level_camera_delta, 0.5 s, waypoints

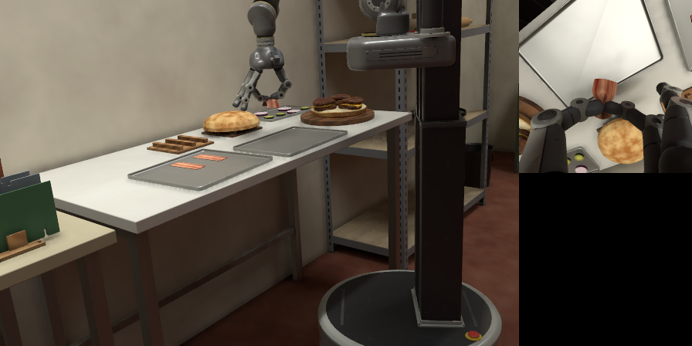R 11 271 1789, -1 100 0, -96 -1 -28, 0, tips 0 -15 158, 30 95 176, 0 8 161, -30 106 172. Base. Camera 1252, -2 28 96, 100 8 0

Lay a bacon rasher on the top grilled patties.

R631486651500531499501t500507497i500500499m500489494r500502499
